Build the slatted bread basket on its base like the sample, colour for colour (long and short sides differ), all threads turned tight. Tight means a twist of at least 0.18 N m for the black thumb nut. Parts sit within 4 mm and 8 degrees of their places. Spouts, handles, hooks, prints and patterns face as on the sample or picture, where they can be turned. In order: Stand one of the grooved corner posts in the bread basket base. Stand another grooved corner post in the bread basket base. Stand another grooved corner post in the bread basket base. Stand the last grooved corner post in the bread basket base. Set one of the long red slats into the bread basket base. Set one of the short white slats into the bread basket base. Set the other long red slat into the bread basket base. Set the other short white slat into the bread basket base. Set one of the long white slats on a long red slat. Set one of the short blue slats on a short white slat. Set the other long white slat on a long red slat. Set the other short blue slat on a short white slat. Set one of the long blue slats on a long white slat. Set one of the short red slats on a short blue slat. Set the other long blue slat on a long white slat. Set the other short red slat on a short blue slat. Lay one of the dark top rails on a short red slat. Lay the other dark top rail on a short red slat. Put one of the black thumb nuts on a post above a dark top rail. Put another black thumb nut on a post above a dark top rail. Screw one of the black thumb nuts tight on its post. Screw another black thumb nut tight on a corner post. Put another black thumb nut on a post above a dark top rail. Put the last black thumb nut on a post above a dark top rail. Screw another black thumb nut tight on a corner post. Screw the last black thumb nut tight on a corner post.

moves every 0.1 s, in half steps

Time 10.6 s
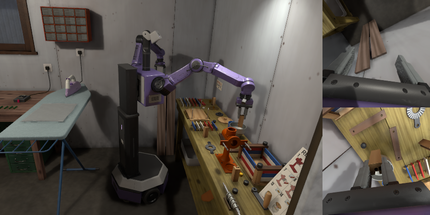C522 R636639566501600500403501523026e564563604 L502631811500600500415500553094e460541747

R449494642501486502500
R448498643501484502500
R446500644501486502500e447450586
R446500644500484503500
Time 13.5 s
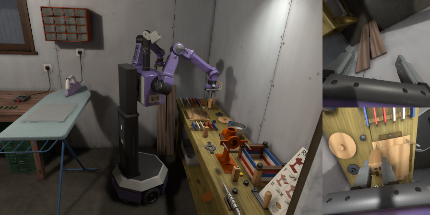C522 R605644654500600500400500490026e533547649 L502631811500600500415500553094e460541747

R500518500
hold
hold
hold
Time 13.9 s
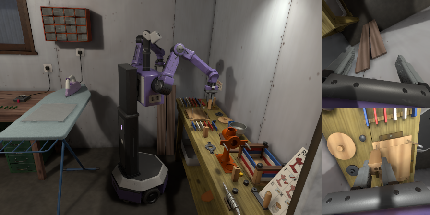C522 R605647654500600500400500490026e534547649 L502631811500600500415500553094e460541747

hold
R500516500
R500534500
R500560500499500498500e525518518
R500578500e534524521
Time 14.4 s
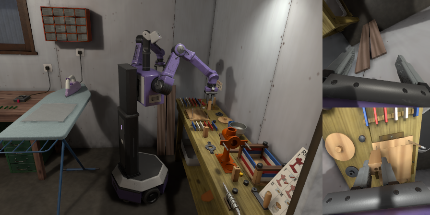C522 R605651654500600500400500490026e536548649 L502631811500600500415500553094e460541747

R500588500e539530522
R500588500
R500574497499500498500
R500558497
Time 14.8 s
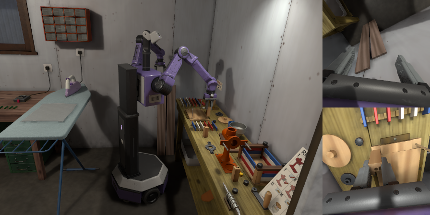C522 R605664654501600499400501490026e542553652 L502631811500600500415500553094e460541747

R500542497
R499532498
R499522498499500498500
hold
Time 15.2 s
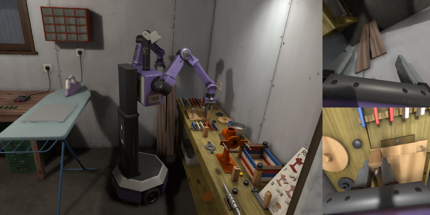C522 R605670654501600499400501490026e546555653 L502631811500600500415500553094e460541747

hold
hold
hold
hold
R502502499498500501518
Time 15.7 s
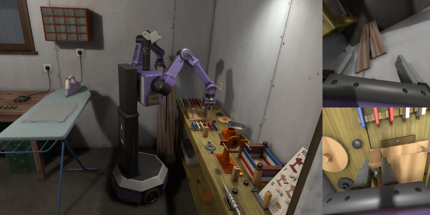C522 R605671654502600499400502490026e546555653 L502631811500600500415500553094e460541747

hold
hold
R500500500
R500488500
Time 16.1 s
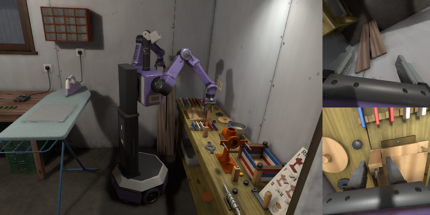C522 R605671654501600499400501490044e546556653 L502631811500600500415500553094e460541747

R498468501
R500440500
R500412500e453466490
R500402500501500502500e450466487
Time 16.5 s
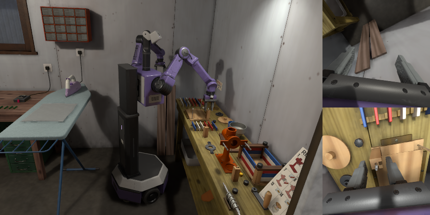C522 R605664654501600499400501490044e542553652 L502631811500600500415500553094e460541747

R497410500e456470488
R497434500503500503500e470480489
Re484490493
R500484500
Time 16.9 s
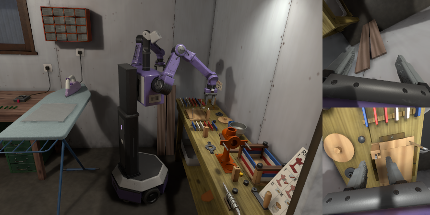C522 R605652654501600500400500490044e536549651 L502631811500600500415500553094e460541747

hold
hold
hold
hold
B500500497
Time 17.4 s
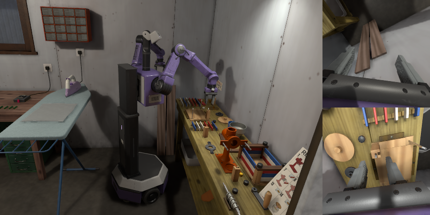C522 R605651654500600500400500490044e536549650 L502631811500600500415500553094e460541747

B500500492
B500500486
B500500480
B500500474
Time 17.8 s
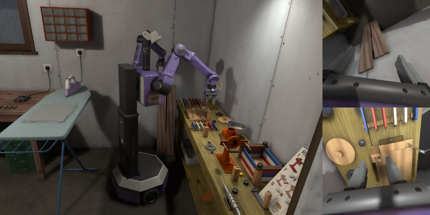C522 R604651649500600500400500494044e535549648 L507631809500600500417500556094e463541747

R502500499500502500500 L502500499 B500500469
B500500463
R500500497 B500500458
B500500453
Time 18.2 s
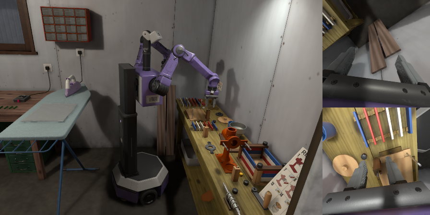C522 R602651635500600500400500505044e533549641 L522631804500600500423500564094e471541747

L502498499 B500500448
B500500443
B500500439
L502500499 B500500435
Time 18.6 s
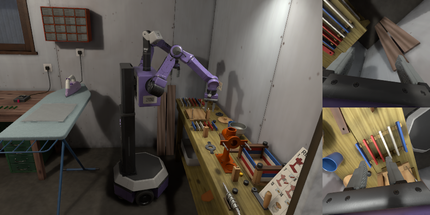C522 R596651614500600500402500520044e529549630 L543631793500600500434500576094e484541744

B500500431
R499500498 B500500426
B500500423
B500500420
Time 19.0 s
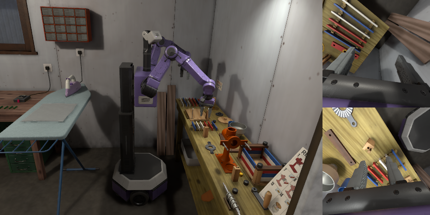C522 R583651588500600500408500540044e520549618 L568631774500600500451500587094e501541739

B500500418
B500500415
L499500498 B500500413
R499500498 B500500411
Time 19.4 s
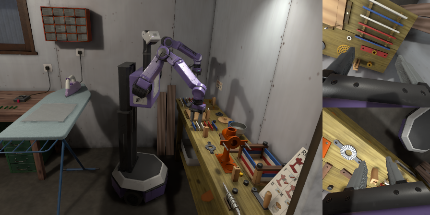C522 R561651562500600500421500561044e508549606 L592631746500600500474500596094e517541728

B500500410
B500500409
L500498500 B500500408
B500500408
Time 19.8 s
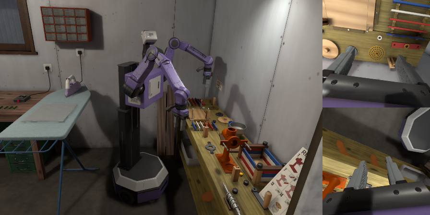C522 R536651542500600500436500577044e491549597 L607631715500600500496500600094e532541712

B500500408
B500500409
B500500409
B500500411
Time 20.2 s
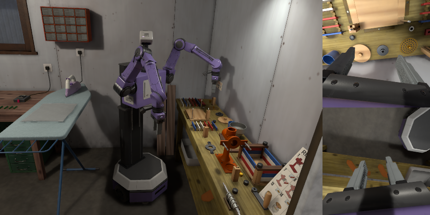C522 R497651527500600500461500592044e473549592 L616631672500600500525500597094e542541693

B500500412
B500500415
B500500417
B500500420
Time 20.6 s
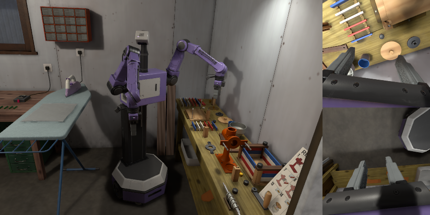C522 R463651523500600500485500599044e455549592 L613631635500600500548500588094e547541673

B500500423
B500500427
B500500430
B500500434
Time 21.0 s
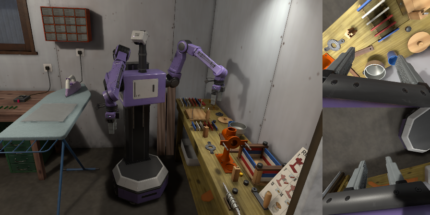C522 R433651527500600500506500600044e440549596 L604631604500600500565500576094e547541656

B500500438
R503500500 L500500503 B500500444
B500500448
B500500453
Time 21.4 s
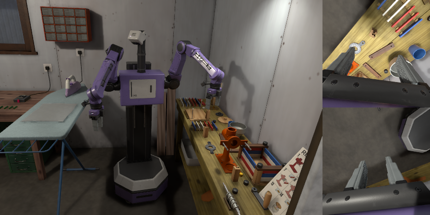C522 R411651534500600500522500597044e429549601 L592631582500600500577500564094e544541642

L501500502 B500500458
B500500464
B500500469
L501500502 B500500474
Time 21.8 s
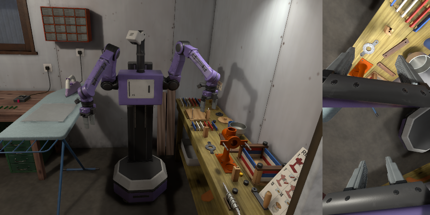C522 R397651540500600500533500594044e423549605 L582631569500600500583500555094e542541634

R502498499 B500500480
L501500502 B500500486
L501500502 B500500492
B502500497
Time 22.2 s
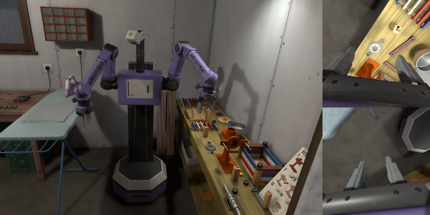C522 R392651543500600500537500593044e420549607 L578631564500600500586500551094e540541631

L501500502 B510500500
B522500501
B536500500
R501506492 B548500500
